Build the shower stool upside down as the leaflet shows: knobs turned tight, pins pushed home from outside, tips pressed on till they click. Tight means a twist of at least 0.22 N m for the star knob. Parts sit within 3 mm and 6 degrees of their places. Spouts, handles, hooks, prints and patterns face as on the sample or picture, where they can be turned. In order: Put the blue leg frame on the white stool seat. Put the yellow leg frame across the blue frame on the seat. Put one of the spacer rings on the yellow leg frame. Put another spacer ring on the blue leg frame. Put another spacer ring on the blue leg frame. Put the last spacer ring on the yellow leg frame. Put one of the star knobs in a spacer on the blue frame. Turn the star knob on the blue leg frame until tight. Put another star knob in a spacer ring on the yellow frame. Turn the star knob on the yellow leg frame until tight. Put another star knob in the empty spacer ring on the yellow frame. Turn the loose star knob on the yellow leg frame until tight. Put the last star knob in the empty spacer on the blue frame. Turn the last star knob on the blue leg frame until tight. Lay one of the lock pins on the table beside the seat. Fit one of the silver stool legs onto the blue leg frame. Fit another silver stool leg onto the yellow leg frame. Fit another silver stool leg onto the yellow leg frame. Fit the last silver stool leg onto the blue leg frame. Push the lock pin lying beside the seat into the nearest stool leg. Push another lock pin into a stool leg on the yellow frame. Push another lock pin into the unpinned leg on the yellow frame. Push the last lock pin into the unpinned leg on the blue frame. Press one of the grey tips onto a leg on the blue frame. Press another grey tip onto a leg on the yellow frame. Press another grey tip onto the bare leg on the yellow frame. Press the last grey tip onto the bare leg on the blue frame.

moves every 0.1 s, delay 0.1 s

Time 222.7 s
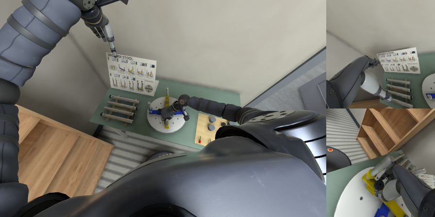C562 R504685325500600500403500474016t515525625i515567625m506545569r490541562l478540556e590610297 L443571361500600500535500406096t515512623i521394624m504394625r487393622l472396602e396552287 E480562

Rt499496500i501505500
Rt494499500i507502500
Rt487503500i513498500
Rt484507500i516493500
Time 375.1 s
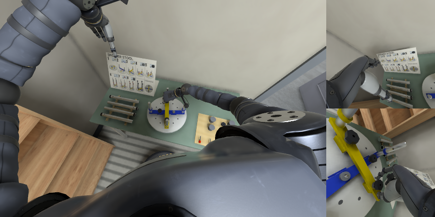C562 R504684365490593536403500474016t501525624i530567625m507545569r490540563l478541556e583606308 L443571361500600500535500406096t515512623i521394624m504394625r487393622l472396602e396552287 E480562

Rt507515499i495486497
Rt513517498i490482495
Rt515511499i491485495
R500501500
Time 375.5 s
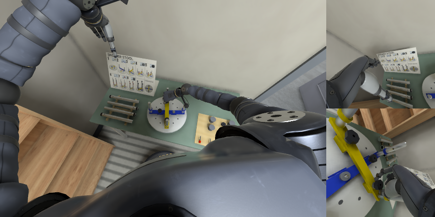C562 R504684365490593536403500474005t500533624i532561626m507545569r490540563l478541556e583606308 L443571361500600500535500406096t515512623i521394624m504394625r487393622l472396602e396552287 E480562

Rt515511498i491485494
Rt515512497i491485494
Rt514513495i490485493
Rt514515495i491484493
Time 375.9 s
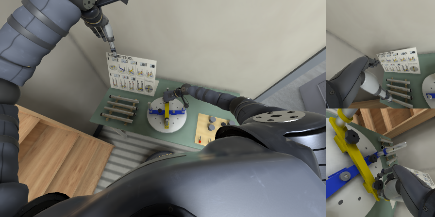C562 R504685365490593536403500474010t505530625i528564626m507545569r490540563l478541556e583606308 L443571361500600500535500406096t515512623i521394624m504394625r487393622l472396602e396552287 E480562

Rt514516494i492483493
Rt514518494
hold
Rt506499500i497500499
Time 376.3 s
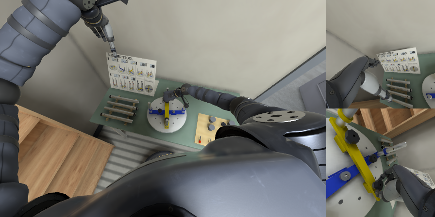C562 R504684365491593536403500474014t513527624i517567626m507545569r490540563l478541556e583606308 L443571361500600500535500406096t515512623i521394624m504394625r487393622l472396602e396552287 E480562

Rt504496500i497503499
Rt503495500i498504500
Rt497496500i503502500
Rt489499500i510500500
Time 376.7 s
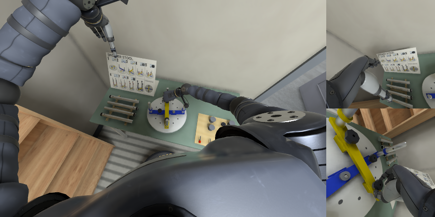C562 R504684365490593536403500474020t517523624i515571625m507545569r490540563l478541556e583606308 L443571361500600500535500406096t515512623i521394624m504394625r487393622l472396602e396552287 E480562

Rt483505500i516495500
Rt483509500i516492500
Rt491510500i508490500
Rt503513500i498487498
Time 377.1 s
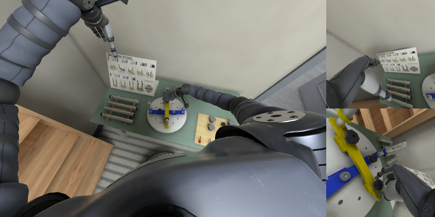C562 R504684365490593536403500474013t498527624i533565626m507545569r490540563l478541556e583606308 L443571361500600500535500406096t515512623i521394624m504394625r487393622l472396602e396552287 E480562

Rt512516498i491483495
Rt514516498i490482494
Rt515510499i491486495
Rt515510498
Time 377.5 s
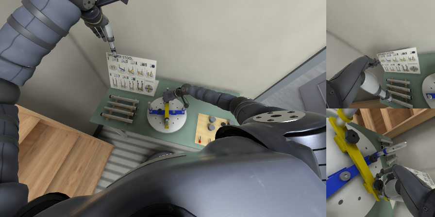C562 R504685365490593536403500474005t501533624i532561626m507545569r490540563l478541556e583606308 L443571361500600500535500406096t515512623i521394624m504394625r487393622l472396602e396552287 E480562

Rt515511497i490486494
Rt515513496i490485493
Rt515514495
Rt515515495i492483493
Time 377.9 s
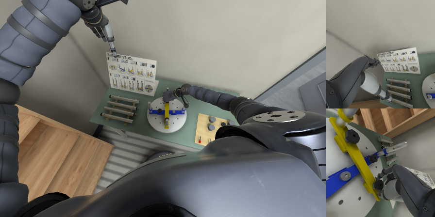C562 R504685365491593536403500474011t506529624i524566626m507545569r490540563l478541556e583606308 L443571361500600500535500406096t515512623i521394624m504394625r487393622l472396602e396552287 E480562

Rt515516494
Ri496481493
Ri499480494
Rt504497500i497501499
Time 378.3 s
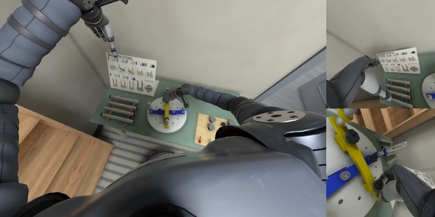C562 R504685366491593536403500474014t514527624i516567626m507545569r490540563l478541556e583606308 L443571361500600500535500406096t515512623i521394624m504394625r487393622l472396602e396552287 E480562

Rt504494500i498504499
Rt501495500i500504499
Rt493498500i507502500
Rt484503500i514497500
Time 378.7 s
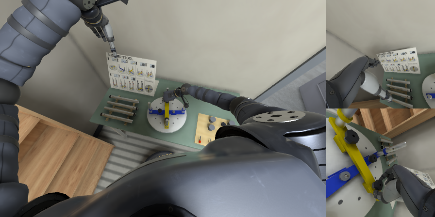C562 R504684365490593536403500474022t515521624i517571625m507545569r490540563l478541556e583606308 L443571361500600500535500406096t515512623i521394624m504394625r487393622l472396602e396552287 E480562

Rt482508500i517492500
Rt487509500i511491500
Rt498512500i502489499
Rt509515499i494485497
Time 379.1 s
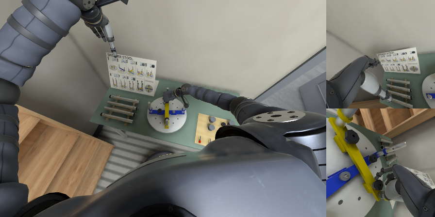C562 R504684365490593536403500474008t497531624i533563625m507545569r490540563l478541556e583606308 L443571361500600500535500406096t515512623i521394624m504394625r487393622l472396602e396552287 E480562

Rt514517498i490482494
Rt515511499i491485495
Rt515510499
Rt515511498i490485494
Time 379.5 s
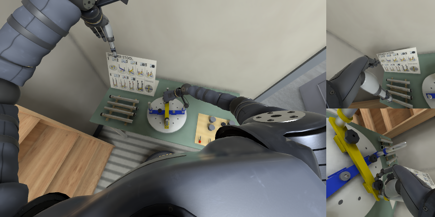C562 R504684365490593536403500474006t501532624i531562626m507545569r490540563l478541556e583606308 L443571361500600500535500406096t515512623i521394624m504394625r487393622l472396602e396552287 E480562

Rt515512496
Rt516513495i491484493
Rt516515495i492483493
Rt516516495i492482493
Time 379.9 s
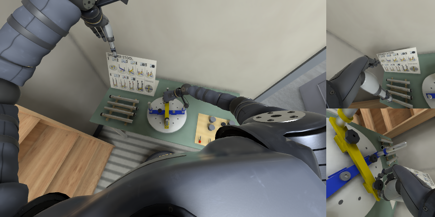C562 R504685365491593536403500474012t506529624i524566626m507545569r490540563l478541556e583606308 L443571361500600500535500406096t515512623i521394624m504394625r487393622l472396602e396552287 E480562

hold
Rt513518494i497480493
Rt506498500i497500499
Rt505495500i497503499
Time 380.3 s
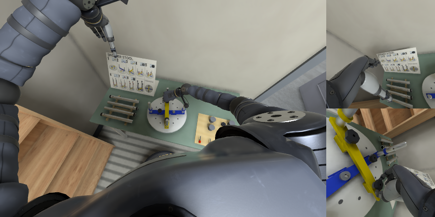C562 R504684366491593536403500474015t513526624i516567626m507545569r490540563l478541556e583606308 L443571361500600500535500406096t515512623i521394624m504394625r487393622l472396602e396552287 E480562

Rt503495500i499504499
Rt496497500i504503500
Rt487501500i512499500
Rt482506500i517494500
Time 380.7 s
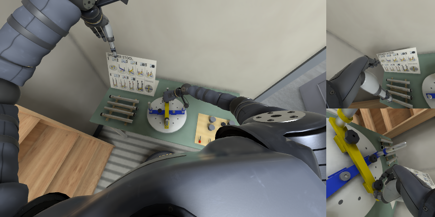C562 R504684365490593536403500474021t512521624i520571625m507545569r490540563l478541556e583606308 L443571361500600500535500406096t515512623i521394624m504394625r487393622l472396602e396552287 E480562

Rt484509500i515492500
Rt494510500i506490499
Rt505514499i496486497
Rt513517498i490483495
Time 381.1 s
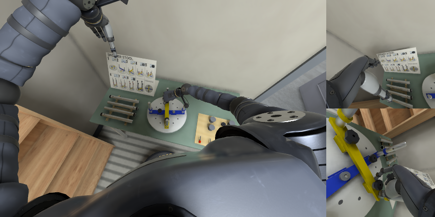C562 R504684365490593536403500474008t498531624i533562625m507545569r490540563l478541556e583606308 L443571361500600500535500406096t515512623i521394624m504394625r487393622l472396602e396552287 E480562

Rt516511499
hold
Rt515511498i491485494
Rt514512497
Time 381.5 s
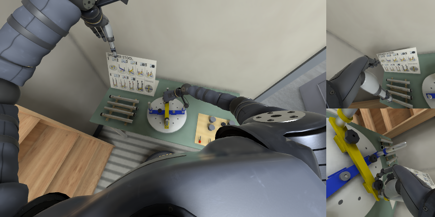C562 R504684365490593536403500474007t503532625i531562626m507545569r490540563l478541556e583606308 L443571361500600500535500406096t515512623i521394624m504394625r487393622l472396602e396552287 E480562

Rt514513495i491484493
Rt515515495i492484493
Rt515516494i492483493
R500500500i493482493
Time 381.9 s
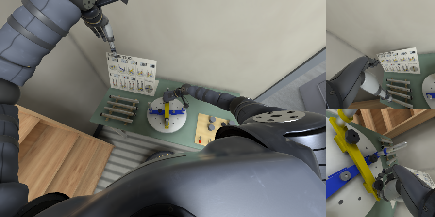C562 R504685365491593536403500474013t508528624i523567626m507545569r490540563l478541556e583606308 L443571361500600500535500406096t515512623i521394624m504394625r487393622l472396602e396552287 E480562

Rt513518494
Rt506499500i495500499
Rt505496500i497502500
Rt504495500i498504500
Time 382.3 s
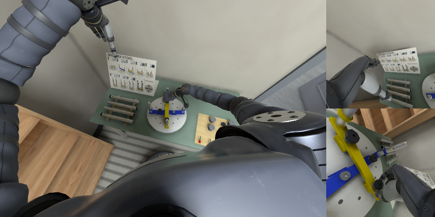C562 R504684365491593536403500474017t515525624i515569625m507545569r490540563l478541556e583606308 L443571361500600500535500406096t515512623i521394624m504394625r487393622l472396602e396552287 E480562

Rt499496500i501503500
Rt491499500i509501500
Rt483504500i515496500
Rt482508500i517492500
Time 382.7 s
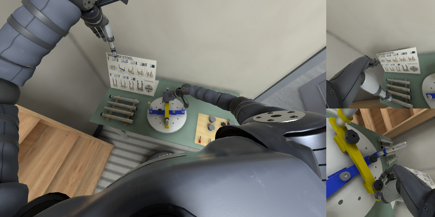C562 R504684365490593536403500474020t508522624i523570626m507545569r490540563l478541556e583606308 L443571361500600500535500406096t515512623i521394624m504394625r487393622l472396602e396552287 E480562

Rt489510500i510491499
Rt501512500i500488498
Rt511516499i492484496
Rt514517497i490482494
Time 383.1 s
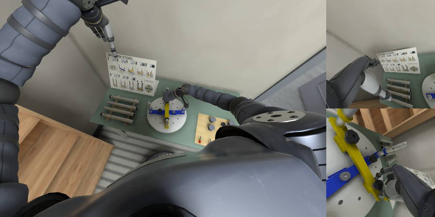C562 R504685365490593536403500474005t499533624i532561625m507545569r490540563l478541556e583606308 L443571361500600500535500406096t515512623i521394624m504394625r487393622l472396602e396552287 E480562

Rt515511499i491485495
Rt515510498
Rt515511498i490485494
Rt515512496
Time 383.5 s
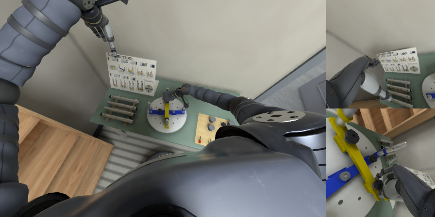C562 R504685365490593536403500474007t503531625i529563626m507545569r490540563l478541556e583606308 L443571361500600500535500406096t515512623i521394624m504394625r487393622l472396602e396552287 E480562

Rt515513495i491484493
Rt515515495i492483493
Rt515516495i493482493
Ri495481493
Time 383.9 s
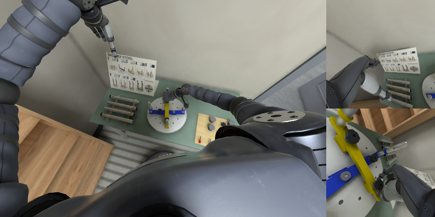C562 R504685365491593536403500474013t509527624i520567626m507545569r490540563l478541556e583606308 L443571361500600500535500406096t515512623i521394624m504394625r487393622l472396602e396552287 E480562

Rt512519494
Rt506498500i496501499
Rt505495500i497504499
Rt503495500i499504499
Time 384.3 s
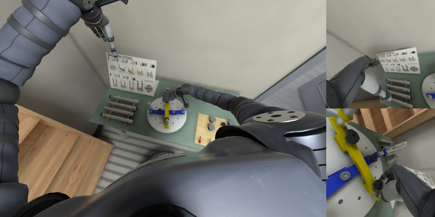C562 R504685365491593536403500474018t516524624i515569625m507545569r490540563l478541556e583606308 L443571361500600500535500406096t515512623i521394624m504394625r487393622l472396602e396552287 E480562

Rt495497500i506502500
Rt486501500i513498500
Rt482507500i517493500
Rt486509500i513491500
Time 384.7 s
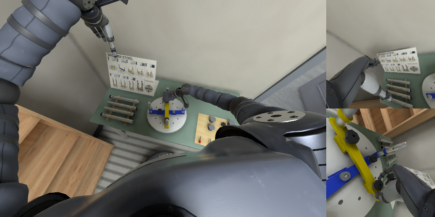C562 R504684365490593536403500474018t504523624i527569625m507545569r490540563l478541556e583606308 L443571361500600500535500406096t515512623i521394624m504394625r487393622l472396602e396552287 E480562

Rt496511500i504489499
Rt507515499i495486497
Rt513517498i490482495
Rt515511499i491485495
